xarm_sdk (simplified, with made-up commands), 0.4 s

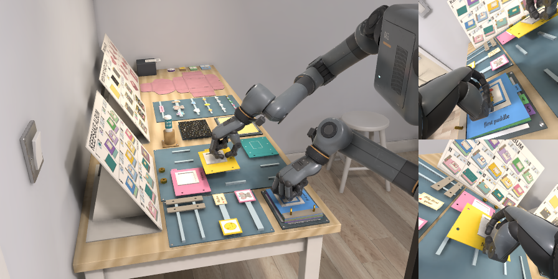R 562 -120 54, 3 1 -100, 100 7 3, 0, tips 17 36 108, 25 54 110, 6 45 64, -14 43 56. L 377 59 19, 3 -7 -100, -92 -40 0, 0, tips 19 -41 102, 25 -54 103, 6 -44 70, -13 -40 62. Base. Camera 514 1028 649, 7 -90 -42, -100 -6 -3
right.set_servo_cartesian([562.5, -119.7, 53.6, 178.2, -0.5, 94.0])
right.set_gripper_position(0)
right.move_thumb(17.1, 36.1, 108.1)
right.move_index(24.5, 53.9, 110.0)
right.move_middle(5.6, 44.8, 63.6)
right.move_ring(-13.6, 43.0, 56.4)
left.set_servo_cartesian([376.8, 58.8, 18.9, -179.9, -4.4, -66.5])
left.set_gripper_position(0)
left.move_thumb(19.1, -41.1, 102.1)
left.move_index(24.7, -53.7, 102.6)
left.move_middle(5.6, -44.0, 69.6)
left.move_ring(-13.2, -40.5, 61.5)
base.move(0.0, 0.0, 0.0)

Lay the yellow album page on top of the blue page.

right.set_servo_cartesian([561.6, -119.9, 54.3, 178.1, -0.5, 94.0])
right.move_thumb(22.0, 59.0, 93.0)
right.move_index(22.5, 32.9, 92.9)
right.move_middle(5.6, 44.9, 64.0)
right.move_ring(-13.5, 42.6, 56.7)
left.set_servo_cartesian([375.6, 58.3, 19.6, -179.8, -4.4, -66.5])
left.set_gripper_position(84)
left.move_thumb(17.2, -27.9, 107.6)
left.move_index(25.8, -64.6, 107.9)
left.move_middle(5.6, -43.9, 74.6)
left.move_ring(-13.2, -40.5, 66.6)
base.move(-0.1, 0.0, 0.0)
